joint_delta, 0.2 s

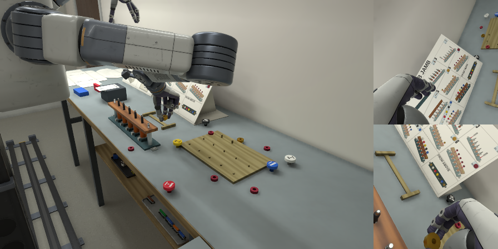R joints 81 41 -107 128 33 -63 77, 440 -63 124, 1 0 -100, 89 45 1, 19, tips 15 29 124, 24 63 125, 6 63 125, -10 43 56, -22 42 51. L joints 95 74 -64 96 105 -85 -14, 511 377 433, 0 0 -100, -77 64 0, 96, tips 15 12 123, 21 -106 124, 4 -106 125, -13 -107 122, -28 -104 102. Torso joints 807. Base. Camera -28 -844 509, 54 73 -42, 81 -59 -1

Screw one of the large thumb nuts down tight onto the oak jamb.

R483460505546481437538485t501516496i499492498m500493497r500500500l501500500 L500500500500500500500500 B500500500
